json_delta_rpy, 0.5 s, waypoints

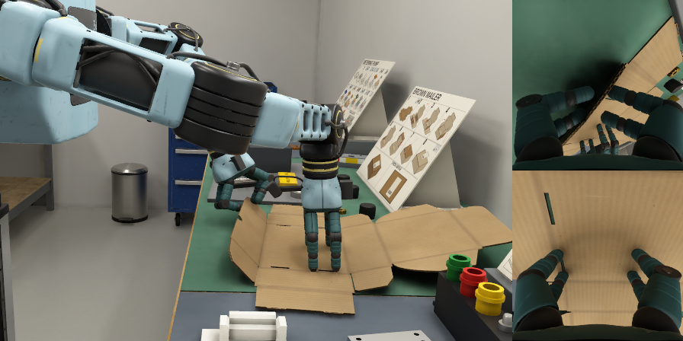R 515 -45 17, 9 -1 -100, 12 99 1, 93, tips 18 -55 131, 19 55 131, -19 54 132, -19 -54 132. L 413 156 25, 47 -12 -87, 81 44 38, 14, tips 19 19 110, 19 -12 107, -19 -22 112, -19 12 107. Base. Camera 314 -926 357, 9 97 -22, 100 -8 4

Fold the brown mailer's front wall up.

{"right": {"position": {"x": 0.3, "y": -0.7, "z": -13.6}, "rotation": {"roll": -2.5, "pitch": -0.4, "yaw": -0.3}, "grip": 0.70, "thumb": {"thumb_x": 0.1, "thumb_y": 3.4, "thumb_z": 0.6}, "index": {"index_x": 0.0, "index_y": -6.6, "index_z": 2.5}, "middle": {"middle_x": 0.0, "middle_y": 0.4, "middle_z": -0.1}, "ring": {"ring_x": 0.0, "ring_y": -0.4, "ring_z": -0.1}}, "left": {"position": {"x": 15.4, "y": -7.4, "z": 7.2}, "rotation": {"roll": 11.6, "pitch": 0.4, "yaw": -18.4}, "grip": 0.27, "thumb": {"thumb_x": 0.0, "thumb_y": 4.7, "thumb_z": 0.1}, "index": {"index_x": 0.0, "index_y": -10.6, "index_z": 2.4}, "middle": {"middle_x": 0.0, "middle_y": -4.9, "middle_z": -0.7}, "ring": {"ring_x": 0.0, "ring_y": 10.6, "ring_z": 2.4}}, "base": {"forward": 0.0, "left": -0.1, "turn_left": 0.0}}
